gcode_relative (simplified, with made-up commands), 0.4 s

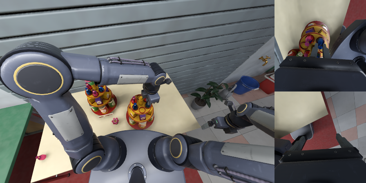R 176 -440 221, 0 0 -100, -7 -100 0, 110. L 307 -68 298, 0 0 -100, -96 -28 0, 15. Base. Head 0 56. Camera 42 -2 795, 56 0 -83, 0 -100 0

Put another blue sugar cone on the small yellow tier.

T2 G91 G1 X0.2 Y-0.3 Z-3.1 A0.0 B-0.2 C0.0 S12.4
